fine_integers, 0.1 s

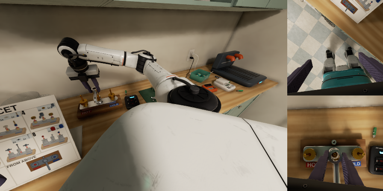R 525 -430 155, 15 -25 -96, -85 -52 1, 35. L 304 29 324, 0 0 -100, 0 -100 0, 128. Base. Head -71 39. Camera 97 -81 495, 25 -73 -63, -95 -32 0
52478,-42994,15465,25925,-14474,3817,3464,30390,2861,32429,31400,27,8,12800,0,0,0,-12463,6876

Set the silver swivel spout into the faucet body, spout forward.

52485,-42989,15160,25936,-14473,3782,0,30376,2864,32430,31400,29,8,12800,10,-4,0,-12457,6876
